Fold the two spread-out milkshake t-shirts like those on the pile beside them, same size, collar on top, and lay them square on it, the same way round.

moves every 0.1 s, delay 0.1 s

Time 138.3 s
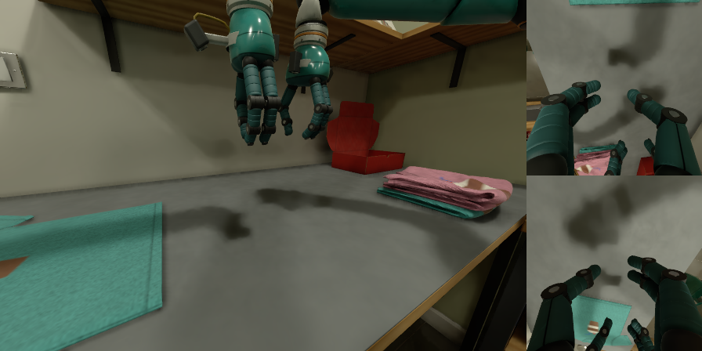C514 R517499347494600507567509427037t500472645i512527647m488527647e590456312 L493499324499599511460489591037t500527645i512473647m488473647e433433279 E483514

B496537516
B496536516
B496535515
B497533515
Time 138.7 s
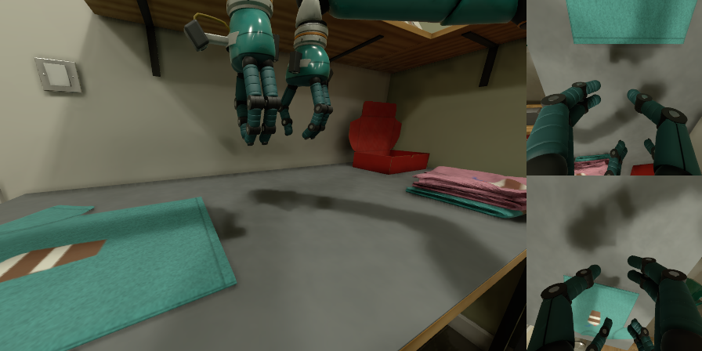C514 R517499347494600507567509427037t500472645i512527647m488527647e590456312 L493499324499599511461489591037t500527645i512473647m488473647e433433279 E483514

B497531514
B497529513
B497528512
B497526511
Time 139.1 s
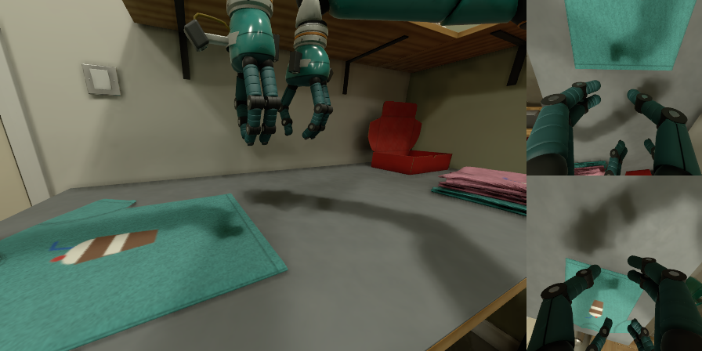C514 R517499347494600507567509427037t500472645i512527647m488527647e589456312 L493499324499599511461489591037t500527645i512473647m488473647e432433278 E483514

B497524510
B498522509
B498519509
B498517508
